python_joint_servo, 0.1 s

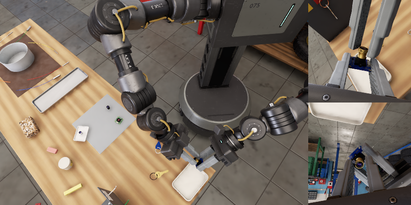R joints -54 127 24 101 1 19 75, 606 -321 142, 44 63 -64, -89 40 -22, 20. L joints 74 -14 -77 57 -32 -16 -149, 621 -300 121, 38 -78 -50, -81 -2 -59, 31. Torso joints 575. Camera 759 -419 819, -49 -4 -87, 4 100 -6
right.servo_j([-0.951, 2.223, 0.422, 1.765, 0.023, 0.339, 1.313])
right.gripper.move(0.020)
left.servo_j([1.295, -0.250, -1.348, 0.989, -0.554, -0.280, -2.606])
left.gripper.move(0.031)
torso.move(0.575)

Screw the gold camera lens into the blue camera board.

right.servo_j([-0.929, 2.260, 0.343, 1.765, 0.103, 0.335, 0.836])
left.gripper.move(0.021)
